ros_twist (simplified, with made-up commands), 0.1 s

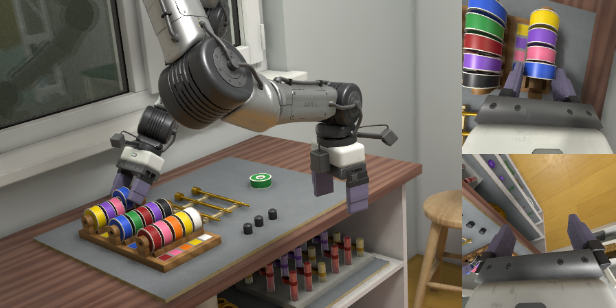R 329 -118 147, 0 0 -100, 64 -77 1, 94. L -163 60 78, -33 -55 -77, -86 52 0, 53. Camera 453 -1286 628, -25 92 -31, 97 23 -10

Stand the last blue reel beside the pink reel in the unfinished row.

right_twist: {linear: {x: 0.000, y: 0.000, z: 0.000}, angular: {x: 0.00, y: 0.00, z: 0.00}}
right_gripper: {position: 0.094}
left_twist: {linear: {x: 0.000, y: -0.001, z: -0.026}, angular: {x: 0.00, y: 0.00, z: 0.00}}
left_gripper: {position: 0.047}
